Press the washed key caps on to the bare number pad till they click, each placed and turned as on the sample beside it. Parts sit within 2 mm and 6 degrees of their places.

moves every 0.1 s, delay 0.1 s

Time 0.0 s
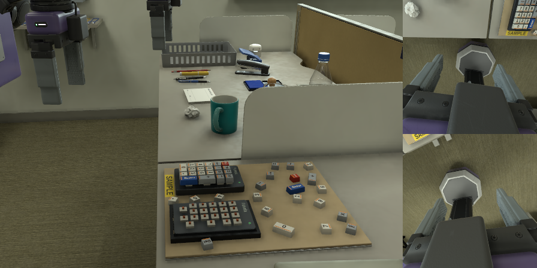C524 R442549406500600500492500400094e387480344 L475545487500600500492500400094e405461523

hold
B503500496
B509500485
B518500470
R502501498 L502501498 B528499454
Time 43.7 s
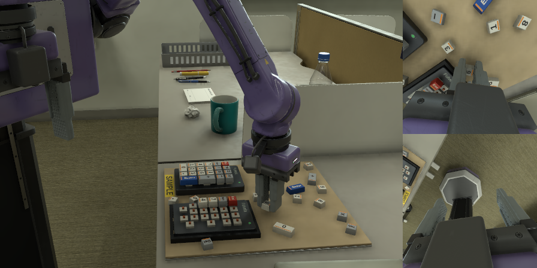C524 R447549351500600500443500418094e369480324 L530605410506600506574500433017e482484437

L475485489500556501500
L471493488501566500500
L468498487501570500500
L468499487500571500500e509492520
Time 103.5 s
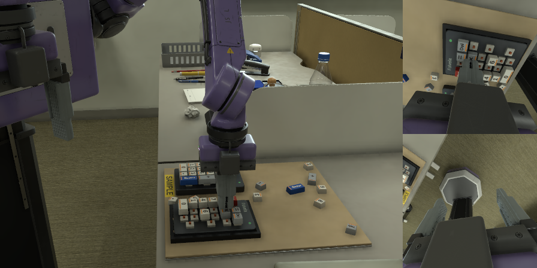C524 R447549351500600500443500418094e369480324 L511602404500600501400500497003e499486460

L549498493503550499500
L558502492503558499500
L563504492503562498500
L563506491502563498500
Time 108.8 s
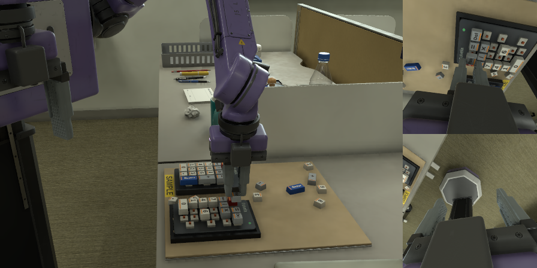C524 R447549351500600500443500418094e369480324 L513599408499599512400500491016e498485459

hold
hold
L500504502
L499508503
L499510503
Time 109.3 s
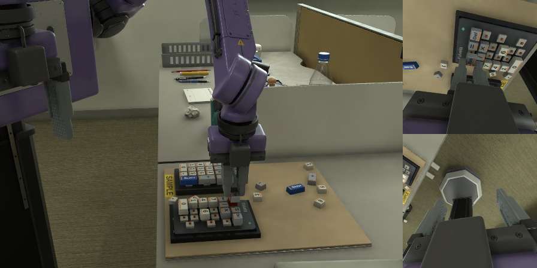C524 R447549351500600500443500418094e369480324 L513599409499599512401500490016e498485459

L499510501
L500508500
L500506500
hold
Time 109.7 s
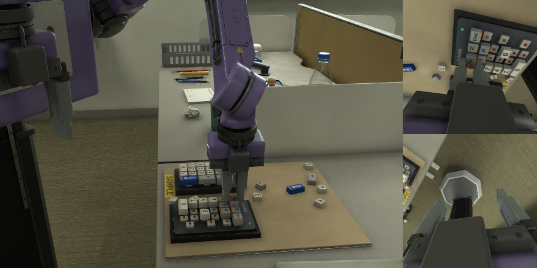C524 R447549351500600500443500418094e369480324 L513603409499599512401500490016e499487458

L500501500500500500510
L500500500500500500506
hold
hold
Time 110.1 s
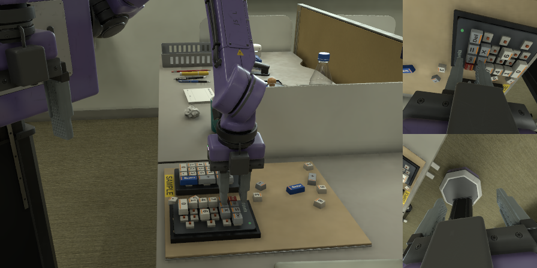C524 R447549351500600500443500418094e369480324 L513603409499599512401500490022e499487458

L500500499499500500500
L500499497493500500500
L501498494488500499500e505497520
L501498495488500499500
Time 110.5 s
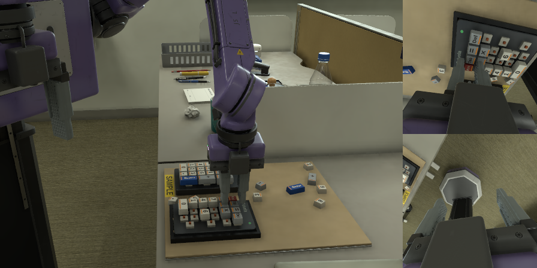C524 R447549351500600500443500418094e369480324 L513603408499600507401500490022e500487460

hold
hold
hold
hold
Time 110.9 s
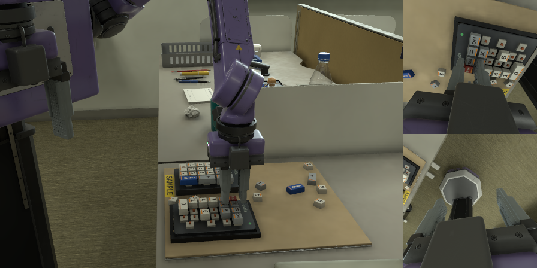C524 R447549351500600500443500418094e369480324 L513603408500600500401500490022e500486464

hold
L500500500500500500485
hold
hold
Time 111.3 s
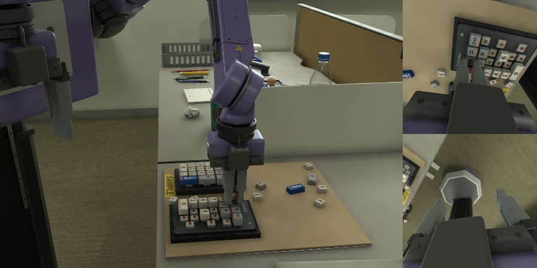C524 R447549352500600500443500418094e369480324 L513603408500600500401500490004e500486463

hold
hold
L500502500
L500505500
L500507500
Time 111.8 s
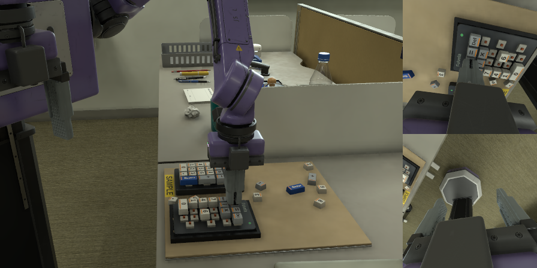C524 R447549351500600500443500418094e369480324 L513603407500600500401500490004e501487463

L500507500
L500508501
L500510501
L500510501
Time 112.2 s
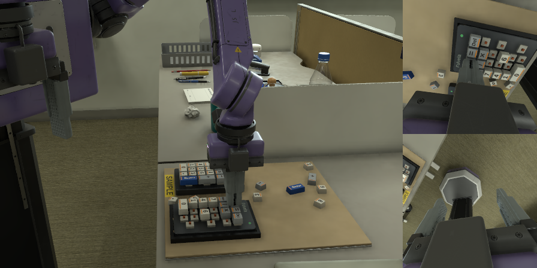C524 R447549352500600500443500418094e369480324 L513604407500600500401500490004e501487463

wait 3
L500501501
L498493501501500500500
L490490505502504500500
L479489509503508500518
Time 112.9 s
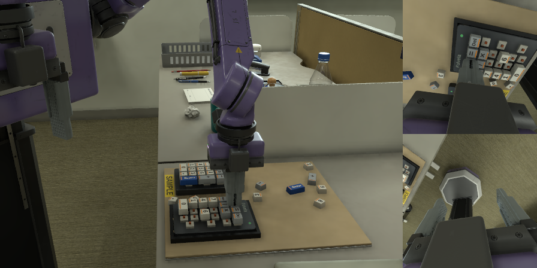C524 R447549351500600500443500418094e369480324 L513603408500600501400500490004e500486463

L463493516504515500500
L451497521504519500500e488483500
L443499524504522500500e485482499
L443501524504523500500
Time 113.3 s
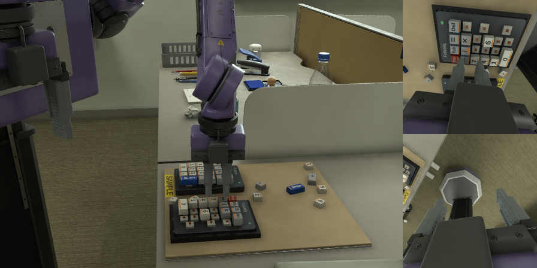C524 R447549351500600500443500418094e369480324 L501601413501600504400500507022e496480464

L451506521503519500500
L464511516502515500500
L479510509
L491506504501504501500
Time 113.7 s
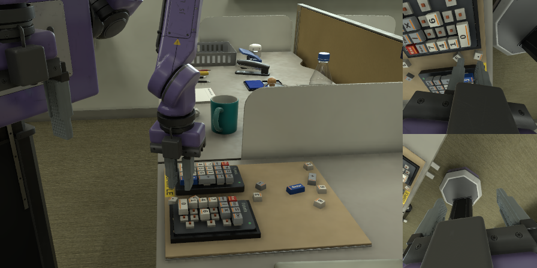C524 R447549351500600500443500418094e369480324 L485603420503600507404501528022e491477459

hold
hold
hold
hold
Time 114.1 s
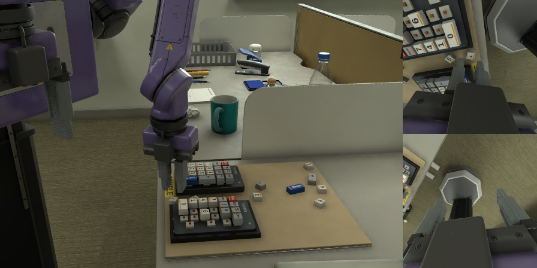C524 R447549351500600500443500418094e369480324 L484603420502600508405500530022e491477459

hold
L500501500
L500503500
L499505500500499500500
L499507500
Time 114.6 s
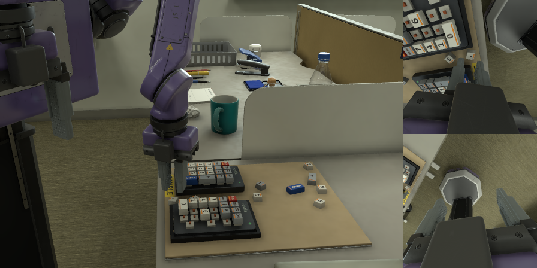C524 R447549351500600500443500418094e369480324 L484604420502600508405499530022e491478459

L499507499500498499500
L500507499
L500507499
L500507500
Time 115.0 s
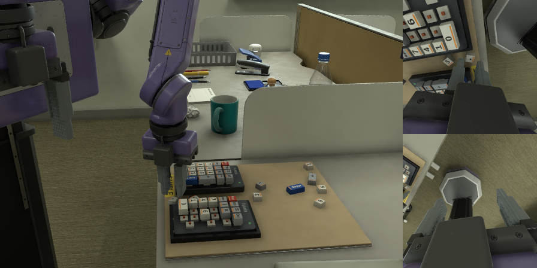C524 R447549351500600500443500418094e369480324 L484606420502600508404500528022e491478456

L500508500
L500507500
L500507500
L500507501
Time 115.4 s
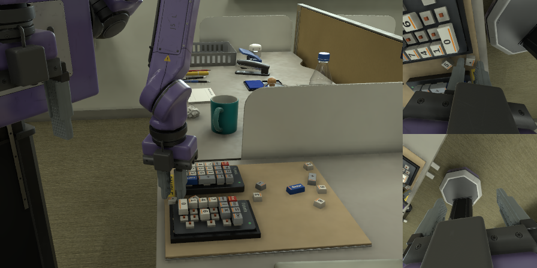C524 R447549351500600500443500418094e369480324 L484609420502600508404500528022e491480454

L500507501
L500505500
hold
hold
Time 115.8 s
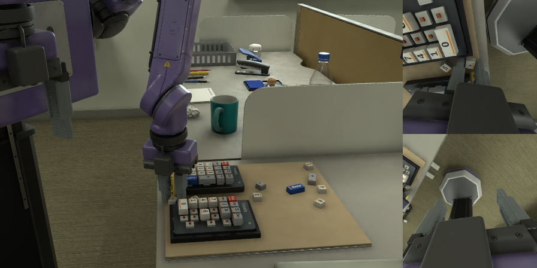C524 R447549351500600500443500418094e369480324 L484611420502600508404500528022e491481452

L500500500
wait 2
L500502500
L500503500
hold
L500502501500500501493
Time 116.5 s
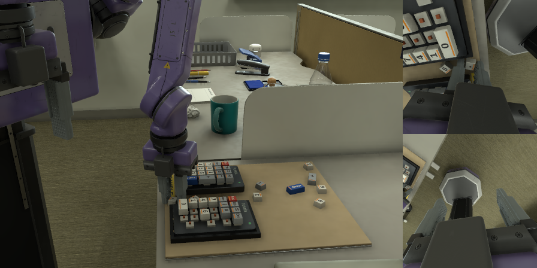C524 R447549351500600500443500418094e369480324 L484611420503600508404500528022e491481452

hold
hold
L501502500500499500500
L501501500
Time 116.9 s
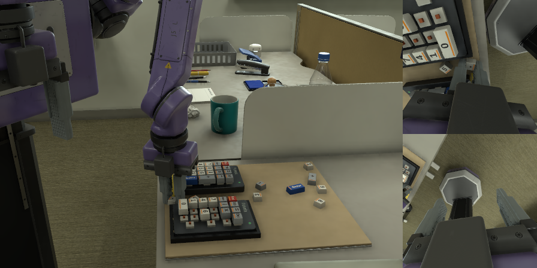C524 R447549351500600500443500418094e369480324 L484611420502600507404500528017e491481452

L501495500
L501486500e501492512
L500477500e500487519
L500473498500499500500e499486521
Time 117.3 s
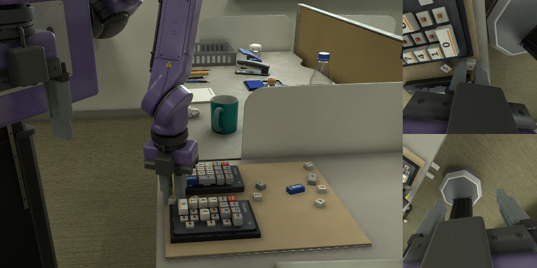C524 R447549351500600500443500418094e369480324 L484609420502600508404500527017e491479455

L505476482500490500500e499493510
L512482463500480500500e499502496
L517489448500471500500e500511481
L517495445500470500500e499515474
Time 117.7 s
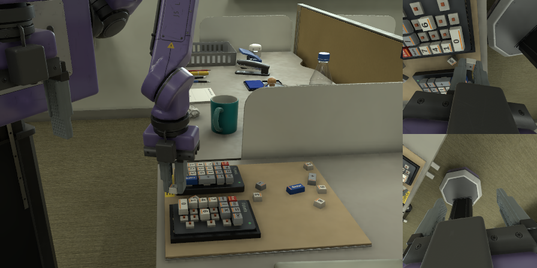C524 R447549352500600500443500418094e369480324 L486601413501600507401500514017e491478456

L511498460500478500500
hold
hold
hold
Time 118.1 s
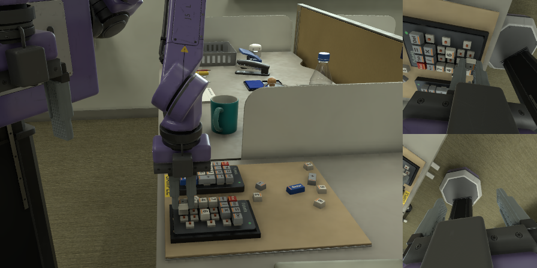C524 R447549351500600500443500418094e369480324 L490600400499600508400500490017e490482450

L501500500
hold
hold
L500505500
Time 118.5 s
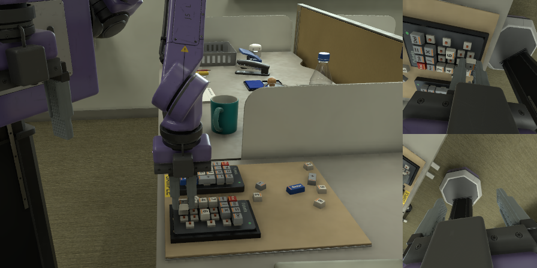C524 R447549351500600500443500418094e369480324 L490600400499600508400500490017e491482451

L501509500
L501512500500499500500
L501511500
L500508500
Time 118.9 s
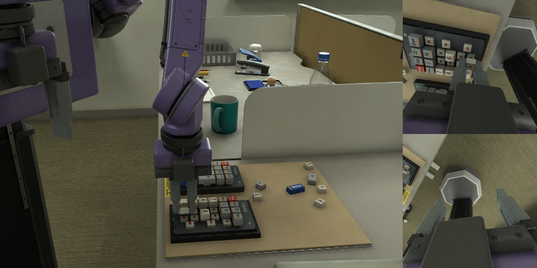C524 R447549351500600500443500418094e369480324 L490603400499600508400500490017e491483449

L500506500
hold
L500506500500500500505
hold
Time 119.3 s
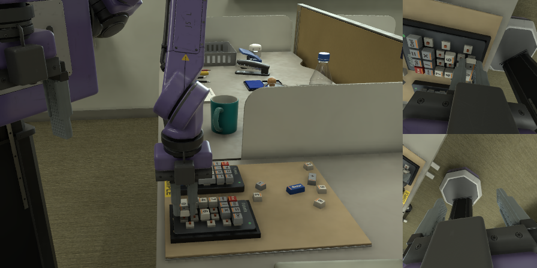C524 R447549352500600500443500418094e369480324 L490604400499600508401500490019e491484448

L500503500
L500495500495500499500
L500490500492501499500
L500490500492500499500
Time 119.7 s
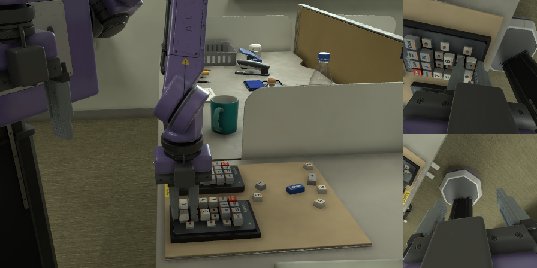C524 R447549351500600500443500418094e369480324 L490605400500600506401500490022e491483449

hold
hold
hold
hold
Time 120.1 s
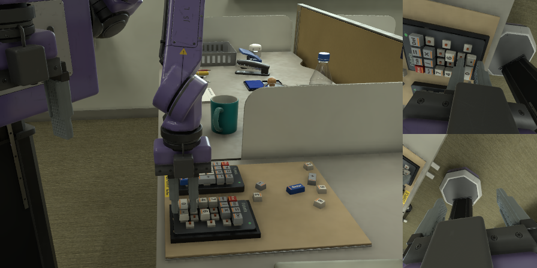C524 R447549352500600500443500418094e369480324 L490603400500600500401500490022e490481451

L500500500500500500485
hold
hold
hold
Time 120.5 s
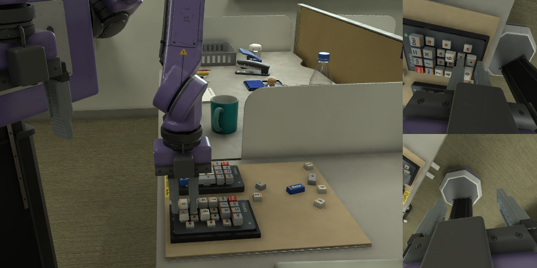C524 R447549351500600500443500418094e369480324 L490603400500600500401500490022e490481451

hold
hold
L500501500
L500504500
L500506500
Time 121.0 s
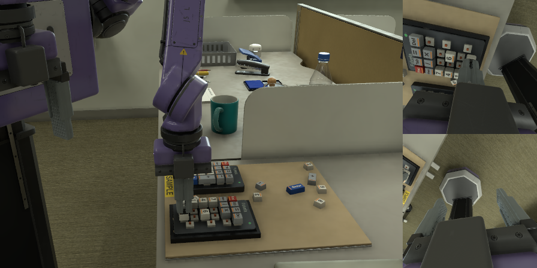C524 R447549351500600500443500418094e369480324 L490603400500600500401500490004e490481451

L500507500
L500508500
L500510500
L500511500
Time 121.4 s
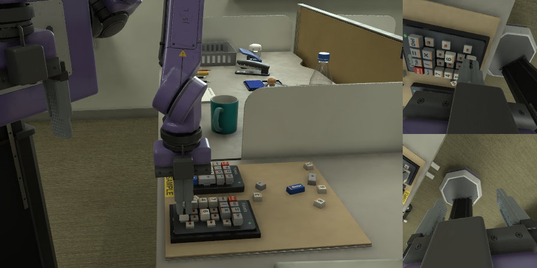C524 R447549352500600500443500418094e369480324 L490603400500600500401500490004e490481450

hold
hold
L500501500499500500500
L502494501498498500500
L511491506497489500500
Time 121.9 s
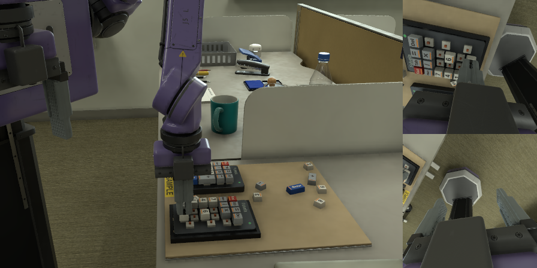C524 R447549351500600500443500418094e369480324 L490603400500600499401500489004e490481451

L522489513497476499520e500489517
L537492522496459499500e499488516
L549496529496445498500e497489513
L559499533496436497500e495490508
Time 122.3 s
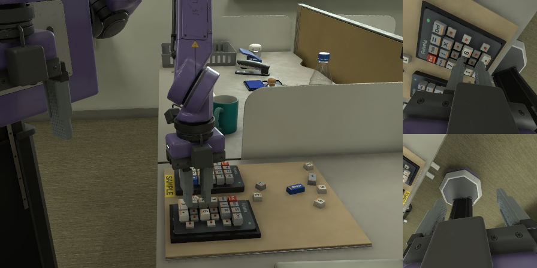C524 R447549352500600500443500418094e369480324 L500601406502600496412500453024e490477456

L562500535497432496500
L561502534498434496500
L556505532498438496500
L546511526499449496500
